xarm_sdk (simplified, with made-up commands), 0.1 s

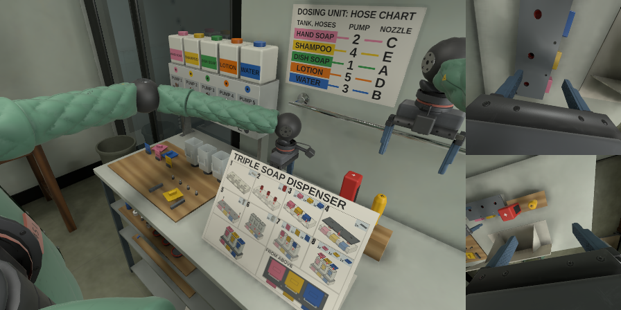R 813 -404 351, 0 0 -100, 0 -100 0, 110. L 852 -58 96, 1 -2 -100, -100 -1 -1, 79. Base. Camera 162 -459 669, 62 58 -52, 68 -73 0
right.set_servo_cartesian([813.0, -404.5, 350.6, -180.0, 0.1, 0.0])
right.set_gripper_position(850)
left.set_servo_cartesian([851.8, -58.4, 95.6, -179.6, -1.1, -89.6])
left.set_gripper_position(612)
base.move(0.0, 0.0, 0.0)

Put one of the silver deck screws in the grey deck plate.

right.set_servo_cartesian([812.8, -403.6, 350.8, -180.1, 0.1, 0.0])
left.set_servo_cartesian([811.3, -9.0, 107.2, -180.2, -3.3, -89.6])
left.set_gripper_position(519)
base.move(0.0, -0.1, 0.0)
